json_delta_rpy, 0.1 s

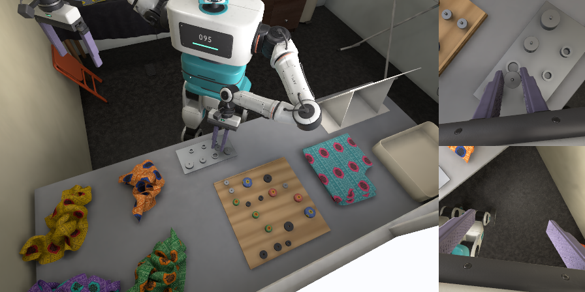R 385 -356 424, 0 0 -100, 0 -100 0, 128. L 337 132 60, 41 -1 -91, -2 -100 0, 30. Base. Camera 858 283 954, -50 -14 -85, -34 94 5

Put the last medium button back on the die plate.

{"left": {"grip": 0.18}}
